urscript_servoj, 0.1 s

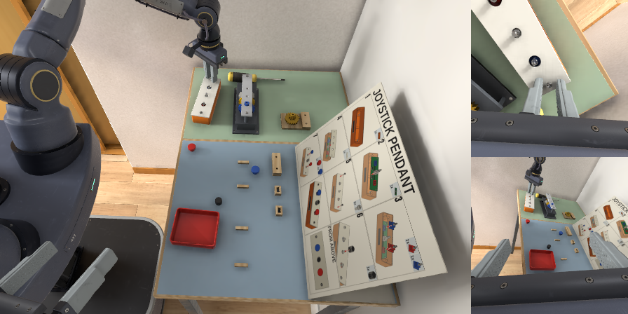R joints 35 -6 1 125 53 80 27, 330 -191 1122, 32 89 -32, 90 -18 40, 110. L joints 70 50 60 85 114 -70 -129, 441 493 853, 0 0 -100, -74 67 0, 18. Torso joints 514. Base. Camera 543 -302 1524, -1 57 -82, 100 4 1
servoj([0.6063, -0.0998, 0.0102, 2.1776, 0.9188, 1.4044, 0.4710]) # right
rq_move(0) # right
servoj([1.2304, 0.8813, 1.0420, 1.4879, 1.9845, -1.2240, -2.2570]) # left
rq_move(213) # left
set_torso([0.514])
set_base([0.000, 0.000, 0.0000])

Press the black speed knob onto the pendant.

servoj([1.2027, 0.8488, 0.9812, 1.4844, 2.0359, -1.1891, -1.8107]) # left
rq_move(212) # left
